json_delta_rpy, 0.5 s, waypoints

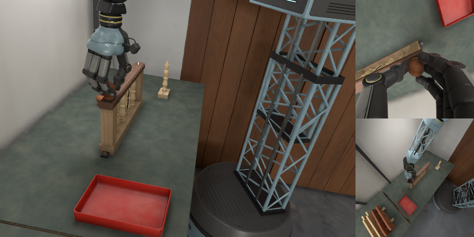R 736 185 237, 0 0 -100, 79 62 0, 31, tips 0 -25 175, 30 15 175, 0 29 178, -30 14 175. Camera 772 955 571, -28 -83 -49, -96 25 13

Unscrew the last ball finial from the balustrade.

{"arm": {"position": {"x": 2.0, "y": 2.3, "z": -0.1}, "rotation": {"roll": 0.2, "pitch": 0.2, "yaw": 59.8}, "grip": 0.10, "thumb": {"thumb_x": 0.0, "thumb_y": 18.8, "thumb_z": -6.0}, "index": {"index_x": 0.0, "index_y": -1.9, "index_z": 0.0}, "middle": {"middle_x": 0.0, "middle_y": -19.2, "middle_z": -5.0}, "ring": {"ring_x": 0.0, "ring_y": -1.0, "ring_z": 0.0}}}
